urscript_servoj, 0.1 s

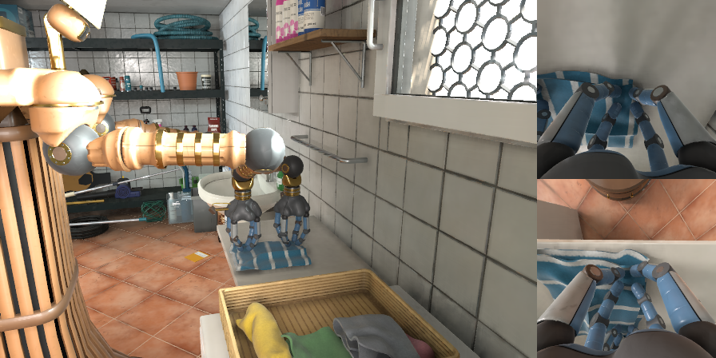R joints 20 91 -110 109 84 -71 47, 557 31 25, -1 0 -100, 74 67 -1, 26, tips 0 -18 179, 23 -1 180, 0 28 180, -22 1 180. L joints 21 77 -93 81 77 -85 -77, 740 17 24, 0 0 -100, 74 67 0, 26, tips 0 20 180, 26 0 180, 1 -26 180, -23 0 181. Torso joints 279. Base. Camera 253 -1242 611, 29 92 -25, 95 -30 -1
servoj([0.3544, 1.5802, -1.9145, 1.9047, 1.4730, -1.2404, 0.8256]) # right
rq_move(221) # right
set_thumb([0.000, -0.018, 0.179]) # right
set_index([0.023, -0.001, 0.180]) # right
set_middle([0.000, 0.028, 0.180]) # right
set_ring([-0.022, 0.001, 0.180]) # right
servoj([0.3636, 1.3377, -1.6146, 1.4129, 1.3451, -1.4911, -1.3400]) # left
rq_move(221) # left
set_thumb([0.000, 0.020, 0.180]) # left
set_index([0.026, 0.000, 0.180]) # left
set_middle([0.001, -0.026, 0.180]) # left
set_ring([-0.023, 0.000, 0.181]) # left
set_torso([0.279])
set_base([0.000, 0.000, 0.0000])

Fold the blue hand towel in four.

servoj([0.3531, 1.5770, -1.9172, 1.9015, 1.4751, -1.2403, 0.8231]) # right
rq_move(241) # right
set_thumb([0.000, -0.012, 0.179]) # right
set_index([0.017, 0.000, 0.179]) # right
set_middle([0.000, 0.026, 0.179]) # right
set_ring([-0.021, 0.000, 0.179]) # right
servoj([0.3632, 1.3357, -1.6180, 1.4132, 1.3408, -1.4887, -1.3383]) # left
rq_move(242) # left
set_thumb([0.000, 0.012, 0.176]) # left
set_index([0.016, 0.000, 0.175]) # left
set_middle([0.000, -0.014, 0.175]) # left
set_ring([-0.012, 0.000, 0.175]) # left
set_base([0.000, 0.000, -0.0002])
